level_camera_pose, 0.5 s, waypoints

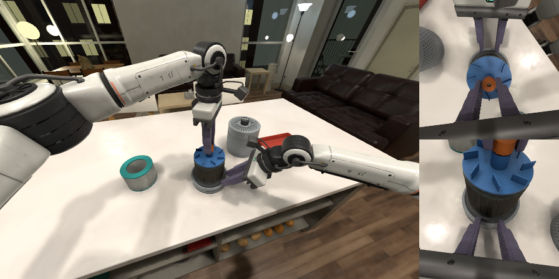R 66 433 322, -56 78 28, 44 0 90, 36. L -2 307 354, 0 100 0, -27 0 -96, 28. Base. Head -5 38. Camera 474, 0 62 79, 100 0 0
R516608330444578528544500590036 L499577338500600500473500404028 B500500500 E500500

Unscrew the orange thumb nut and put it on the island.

R516608331 L499577339500600500574500433019
